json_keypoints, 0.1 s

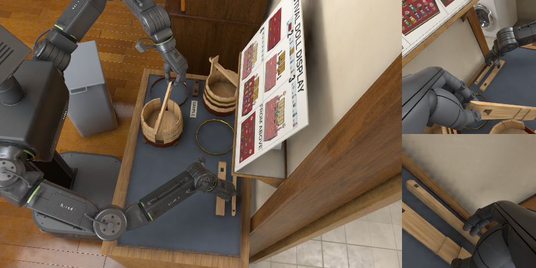R 694 -106 61, 0 0 -100, 100 0 0, 42, tips 12 12 104, 20 66 106, 6 67 105, -8 34 56, -18 33 50. L 482 146 350, -16 -18 -97, -91 41 7, 2, tips 13 -31 105, 20 -47 105, 6 -46 105, -8 -35 47, -18 -35 43. Base. Camera 571 -463 1183, 2 46 -89, 99 8 6
{"right": {"points": [693.7, -106.4, 180.6, 663.1, -105.8, 60.5, 724.8, -105.9, 60.7], "thumb": [12.1, 12.3, 104.3], "index": [20.2, 66.3, 105.7], "middle": [5.5, 66.8, 105.3], "ring": [-8.2, 33.5, 55.7], "little": [-18.2, 33.1, 50.2]}, "left": {"points": [500.5, 167.8, 466.4, 471.5, 150.6, 350.7, 491.8, 141.3, 349.1], "thumb": [12.7, -31.3, 105.0], "index": [19.6, -47.0, 105.5], "middle": [5.7, -45.7, 105.4], "ring": [-8.3, -35.3, 47.1], "little": [-18.3, -34.6, 42.6]}, "base": [0.0, 0.0, 0.000]}

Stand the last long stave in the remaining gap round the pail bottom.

{"right": {"points": [693.8, -105.0, 177.3, 662.9, -105.1, 57.3, 725.0, -105.1, 57.3], "thumb": [12.2, 12.2, 104.3], "index": [20.3, 66.2, 105.7], "ring": [-8.5, 33.5, 55.5], "little": [-18.3, 33.1, 49.6]}, "left": {"points": [476.2, 177.3, 476.4, 462.1, 174.5, 356.8, 477.1, 161.3, 357.0], "thumb": [11.9, -44.4, 100.0], "index": [18.2, -40.6, 102.9], "middle": [4.8, -38.7, 102.4], "ring": [-9.1, -36.1, 47.1], "little": [-17.8, -33.9, 43.3]}, "base": [-0.2, 0.1, 0.000]}
